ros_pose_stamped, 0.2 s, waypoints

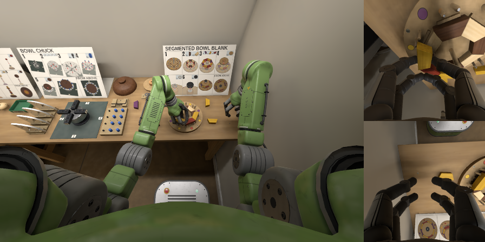R 482 -265 134, 0 0 -100, 0 100 0, 28, tips 18 -22 146, 18 22 146, -18 21 146, -18 -22 146. L 470 -11 69, -15 -38 -91, 93 -37 0, 20, tips 18 18 146, 18 -18 147, -18 -7 142, -18 5 142. Base. Head 0 60. Camera 100 -1 713, 49 0 -87, 0 -100 0
right_pose: {position: {x: 0.4824, y: -0.2655, z: 0.1340}, orientation: {x: 0.002, y: -1.000, z: -0.001, w: 0.001}}
right_gripper: {position: 0.0277}
right_thumb: {thumb_x: 0.0182, thumb_y: -0.0216, thumb_z: 0.1463}
right_index: {index_x: 0.0184, index_y: 0.0221, index_z: 0.1465}
right_middle: {middle_x: -0.0184, middle_y: 0.0212, middle_z: 0.1463}
right_ring: {ring_x: -0.0184, ring_y: -0.0215, ring_z: 0.1462}
left_pose: {position: {x: 0.4703, y: -0.0106, z: 0.0690}, orientation: {x: 0.808, y: 0.550, z: -0.173, w: 0.120}}
left_gripper: {position: 0.0200}
left_thumb: {thumb_x: 0.0183, thumb_y: 0.0178, thumb_z: 0.1463}
left_index: {index_x: 0.0184, index_y: -0.0183, index_z: 0.1466}
left_middle: {middle_x: -0.0184, middle_y: -0.0065, middle_z: 0.1421}
left_ring: {ring_x: -0.0184, ring_y: 0.0049, ring_z: 0.1416}
base: {forward: 0.0000, left: 0.0000, turn_left: 0.000}
head: {pan: 0.000, tilt: 1.052}

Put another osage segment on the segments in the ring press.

right_pose: {position: {x: 0.4824, y: -0.2656, z: 0.1340}, orientation: {x: 0.001, y: -1.000, z: 0.000, w: 0.001}}
right_gripper: {position: 0.0276}
right_thumb: {thumb_x: 0.0182, thumb_y: -0.0219, thumb_z: 0.1468}
right_index: {index_x: 0.0184, index_y: 0.0225, index_z: 0.1464}
right_middle: {middle_x: -0.0184, middle_y: 0.0209, middle_z: 0.1464}
right_ring: {ring_x: -0.0184, ring_y: -0.0216, ring_z: 0.1462}
left_pose: {position: {x: 0.4704, y: -0.0111, z: 0.0658}, orientation: {x: 0.808, y: 0.550, z: -0.172, w: 0.121}}
left_gripper: {position: 0.0056}
left_thumb: {thumb_x: 0.0183, thumb_y: 0.0005, thumb_z: 0.1393}
left_index: {index_x: 0.0184, index_y: 0.0059, index_z: 0.1365}
left_middle: {middle_x: -0.0184, middle_y: 0.0036, middle_z: 0.1374}
left_ring: {ring_x: -0.0184, ring_y: -0.0047, ring_z: 0.1371}
base: {forward: 0.0000, left: 0.0002, turn_left: 0.000}
